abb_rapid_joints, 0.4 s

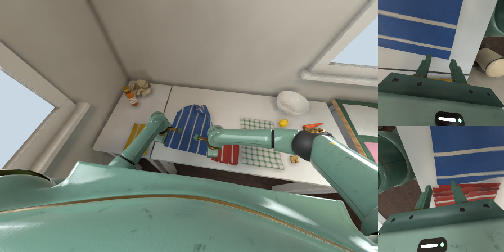R joints 55 19 -106 84 73 -71 7, 339 -72 56, 1 2 -100, 100 4 1, 46. L joints 9 9 -22 87 43 -106 -46, 379 183 65, 5 0 -100, -98 19 -5, 46. Torso joints 479. Base. Head 8 60. Camera 94 9 745, 50 7 -87, 14 -99 0
T_ROB_R: MoveAbsJ [54.9,18.6,-106.4,83.8,72.9,-71.5,7.4], vmax, fine, tool0;
T_ROB_R: g_MoveTo 46.1;
T_ROB_L: MoveAbsJ [8.8,9.2,-21.8,87.3,43.4,-105.7,-46.4], vmax, fine, tool0;
T_ROB_L: g_MoveTo 45.5;
Set_torso [479.5];
Set_base [0.0,0.0,0.0];
Set_head [8.0,59.9];

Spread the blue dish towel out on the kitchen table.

T_ROB_R: MoveAbsJ [54.2,16.8,-105.9,81.3,74.1,-73.5,13.5], vmax, fine, tool0;
T_ROB_L: MoveAbsJ [7.1,9.1,-19.9,85.6,43.6,-105.4,-43.3], vmax, fine, tool0;
